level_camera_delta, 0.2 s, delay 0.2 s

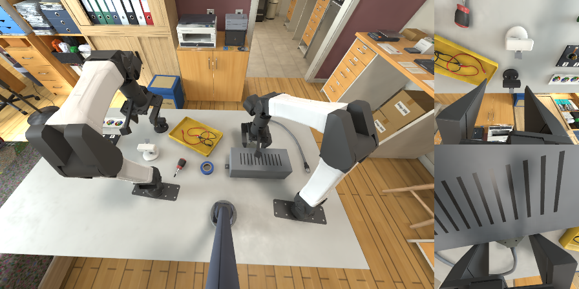R 169 571 359, -2 100 5, -100 -2 4, 75. L -289 437 400, -4 97 26, -98 -9 18, 75. Camera 633, 0 83 56, 100 0 0

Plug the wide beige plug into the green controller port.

R490451518487497504499 L500500500500500500500
